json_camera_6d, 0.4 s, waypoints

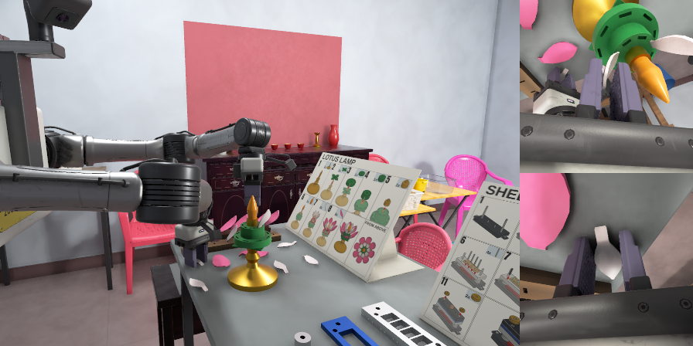R -174 234 896, 1 99 17, -61 14 -78, 28. L -19 71 828, 1 100 -10, 1 -10 -100, 12. Base. Camera 1178, 0 -98 -17
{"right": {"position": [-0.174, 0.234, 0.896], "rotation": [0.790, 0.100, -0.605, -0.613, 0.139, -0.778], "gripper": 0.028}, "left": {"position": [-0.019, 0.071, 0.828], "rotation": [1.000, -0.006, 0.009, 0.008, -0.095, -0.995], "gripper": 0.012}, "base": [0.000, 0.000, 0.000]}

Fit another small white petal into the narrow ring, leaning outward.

{"right": {"position": [-0.174, 0.234, 0.896], "rotation": [0.789, 0.101, -0.606, -0.614, 0.139, -0.777], "gripper": 0.000}, "left": {"position": [-0.019, 0.061, 0.830], "rotation": [1.000, -0.007, 0.014, 0.013, -0.095, -0.995], "gripper": 0.012}, "base": [0.000, 0.000, 0.000]}
